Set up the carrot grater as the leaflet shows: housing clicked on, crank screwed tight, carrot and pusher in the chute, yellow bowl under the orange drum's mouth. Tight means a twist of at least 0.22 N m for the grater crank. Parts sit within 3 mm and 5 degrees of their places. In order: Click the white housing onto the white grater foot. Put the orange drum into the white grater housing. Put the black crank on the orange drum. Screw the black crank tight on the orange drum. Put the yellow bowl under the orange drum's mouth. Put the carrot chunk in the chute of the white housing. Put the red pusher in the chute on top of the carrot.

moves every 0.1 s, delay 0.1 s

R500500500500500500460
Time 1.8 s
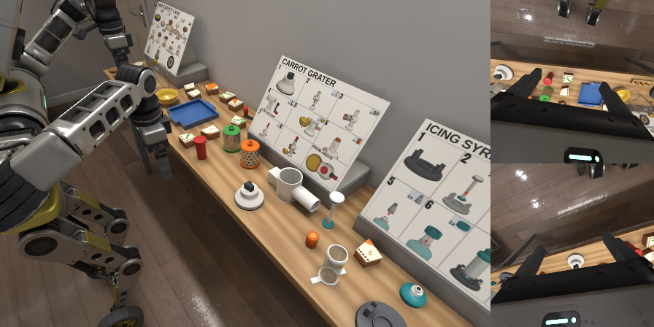C541 R448615379500600500448500586110e418571314 L409593454500600500448500586110e363555506

R505500502508503502500
R513499506520507505500
R519498508528509508500
R521497508530510508500
R520497509529510508500
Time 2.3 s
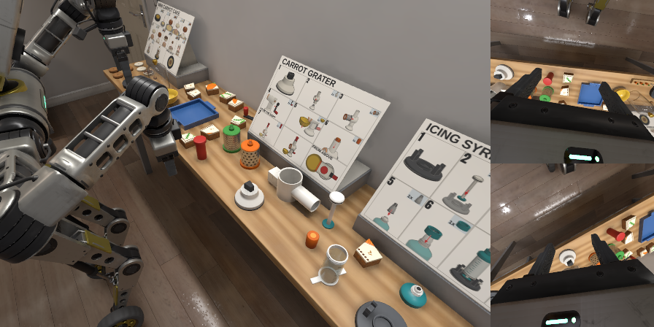C541 R455614382492592538462462584070e418589308 L409592454500600500448500586110e363555506

R520498508529510508500
R522498508529511508500
R522498507529512509500
R521498506528512509500e494540504
R522498506528512509500
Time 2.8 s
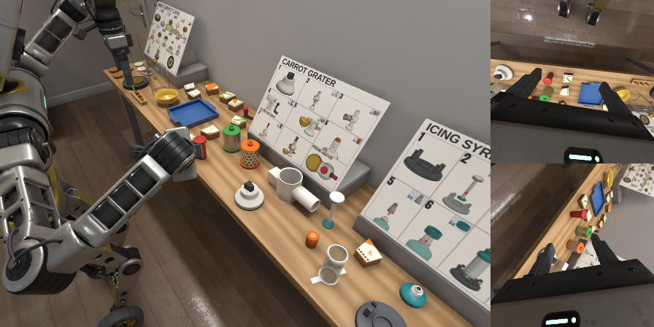C541 R467613386492556582488418555070e416614308 L409593454500600500448500586110e363555506

R523498505528512510500
R523498504527512511500
R523498503527512511500
R523498502527513512500
R524499501527513513500
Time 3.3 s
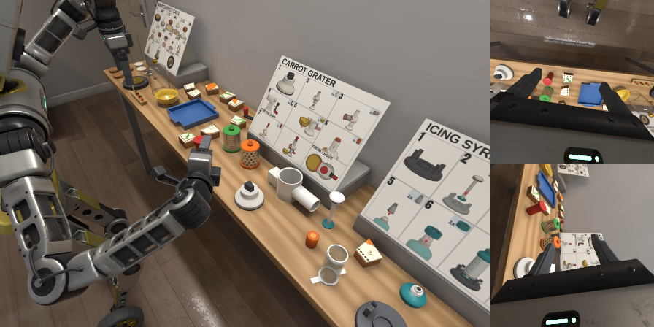C541 R480612388507507600516401505070e411635316 L409592454500600500448500586110e363555506

R524500500527512513500
R524500500526512514500
R524500499526512515500
R524502498525511516500
R525503498525511516500e492523525
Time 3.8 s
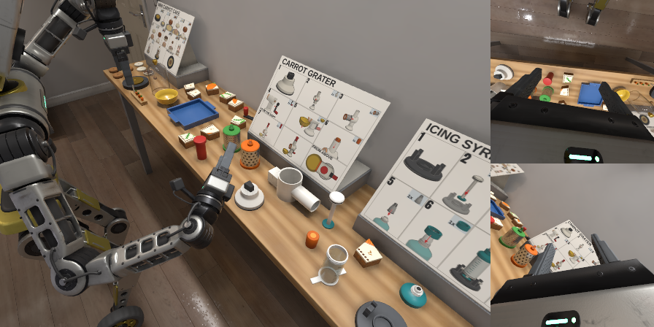C541 R494612388534464587537420453070e407653330 L409592454500600500448500586110e363555506

R525504497525511517500
R524506497525510518500
R523506497524509519500
R524508497523509520500
R524509496523508520500
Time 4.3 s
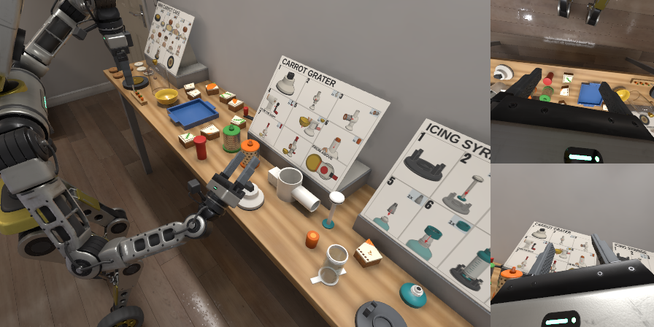C541 R507616387564448556546467417070e403662344 L409592454500600500448500586110e363555506

R523511496523507521500
R523512497523507522500
R523513497522506522500
R522514497522505523500
R521516498521504524500
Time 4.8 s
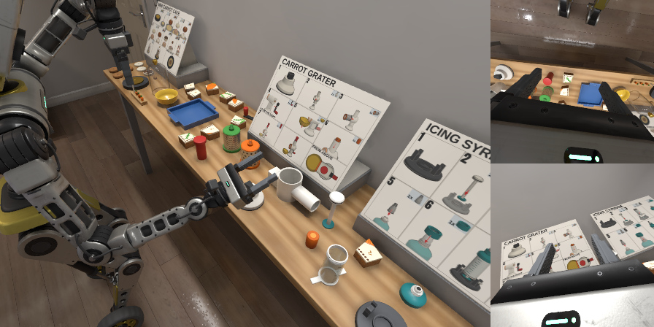C541 R520623385589463527537524410070e405664353 L409593454500600500448500586110e363555506

R521518498520503525500
R520519499520502525500e518489494
R519520500520501525500e519487494
R517521501519500526500e521484491
R515522500518498527500e522482489
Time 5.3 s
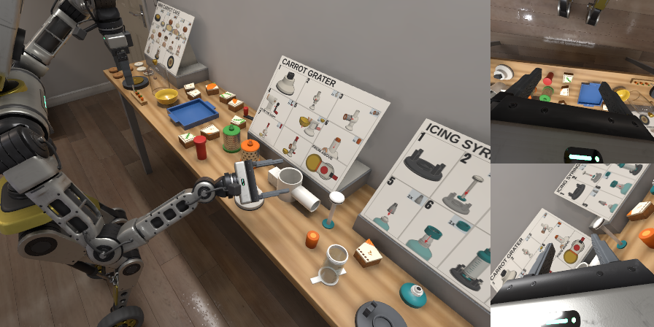C541 R531633385599501517511569428070e415658349 L409592454500600500448500586110e363555506

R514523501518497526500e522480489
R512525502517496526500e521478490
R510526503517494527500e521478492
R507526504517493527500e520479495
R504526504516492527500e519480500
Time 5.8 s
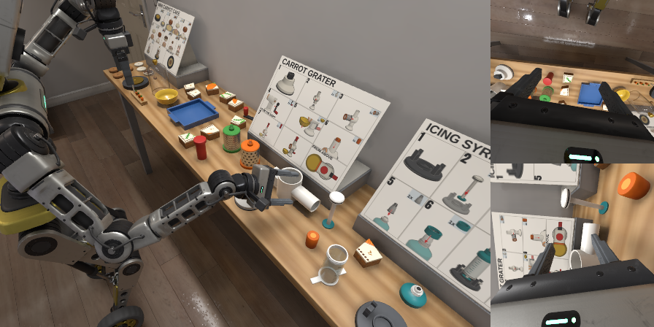C541 R537647386585542533475585454070e426646345 L409593454500600500448500586110e363555506

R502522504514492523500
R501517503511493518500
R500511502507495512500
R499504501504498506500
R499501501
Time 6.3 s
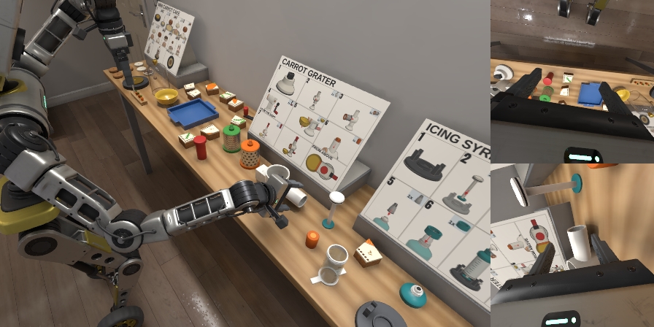C541 R538655388565557550454582465070e433640347 L409593454500600500448500586110e363555506

hold
hold
R489494505500498500500
R478490509500497500500
R478497508500497500500
R485507507500497500500
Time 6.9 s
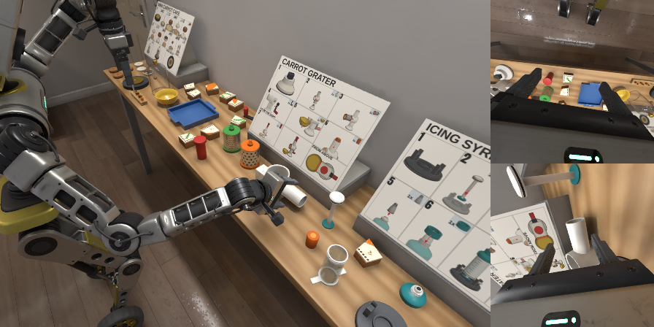C541 R532653390564557551455582464070e429643344 L409592454500600500448500586110e363555506

R493508504
R498504502
hold
R500501500
hold
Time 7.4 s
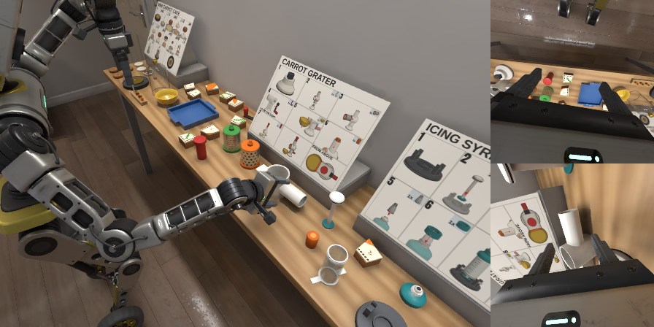C541 R529655392563557553456582463070e428644343 L409593454500600500448500586110e363555506

hold
R511510509
R521520517
R523521519
R520518517
R515513512
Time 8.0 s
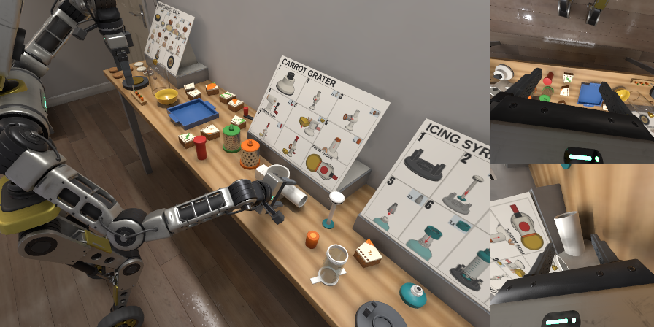C541 R537663398562557553456582463070e434641354 L409593454500600500448500586110e363555506

R510509508
R505504504
R502501502500500500460
R501499500500500500460
R500499500500500500460
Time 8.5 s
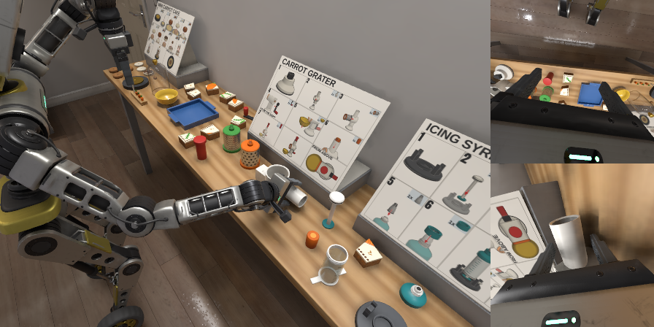C541 R541666402563557553456582463045e436640358 L409592454500600500448500586110e363555506

R500499499500501500490
R500499499500501500490
R500499500500500500490
hold
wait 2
R500478499496500496500
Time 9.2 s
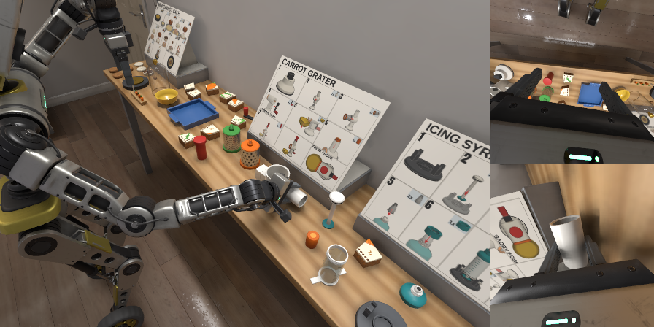C541 R541666401563557552456582463045e436640358 L409593454500600500448500586110e363555506

R499456499490500492500
R496448499485500489500
R494450499481500485500e500497491
R491453500478501482500
R487454501477501481500
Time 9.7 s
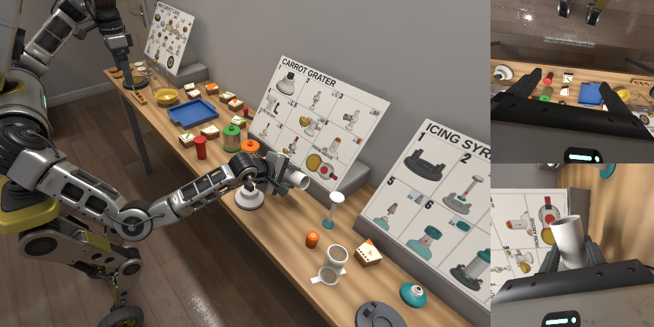C541 R539643401575555537473576441045e436638352 L409593454500600500448500586110e363555506

R482455501477500481500
R478458503476500481500
R474461504476501481500
R470464505476501481500
R466469506476500481500
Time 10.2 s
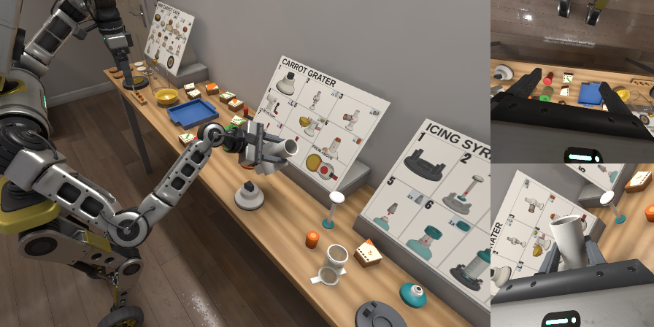C541 R527619402593534514496547412045e435636345 L409593454500600500448500586110e363555506

R464476507476500481500e494502490
R464488508477500481500
R467499508478500483500
R478511505484501488500
R489517502491500493500
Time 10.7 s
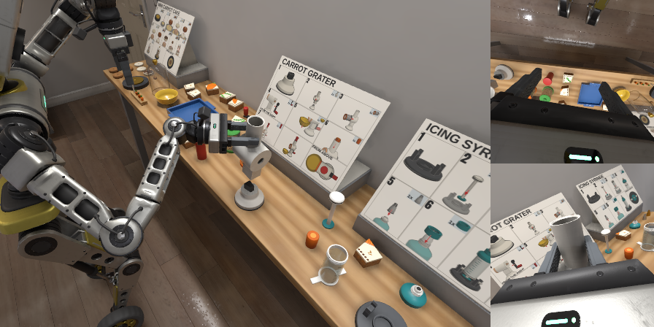C541 R508612406600504505505505400045e431638339 L409593454500600500448500586110e363555506

R496514501
R499507500499500500500
hold
hold
hold
